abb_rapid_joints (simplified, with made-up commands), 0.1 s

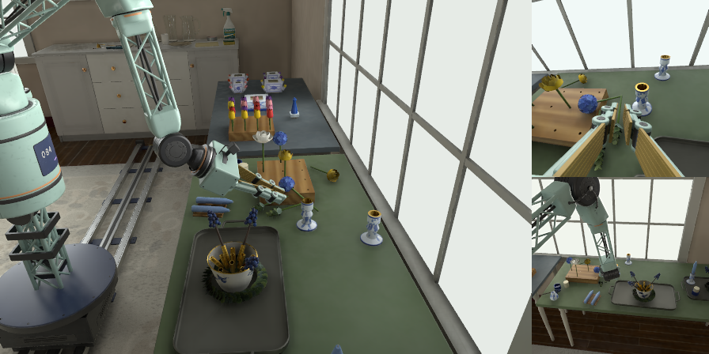R joints 31 61 107 126 47 -151, 919 -307 90, 79 21 -58, 8 -97 -24, 14. Torso joints 158. Base. Camera 849 -1296 689, 4 88 -48, 100 -6 -3
MoveAbsJ [31.3,61.3,107.1,126.2,47.2,-151.2], v10, fine, tool0;
g_MoveTo 14.0;
Set_torso [157.5];
Set_base [0.0,0.0,0.0];

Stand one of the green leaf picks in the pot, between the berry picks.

MoveAbsJ [30.7,62.1,106.5,127.4,47.3,-151.6], v100, fine, tool0;
Set_base [0.0,-0.2,0.0];
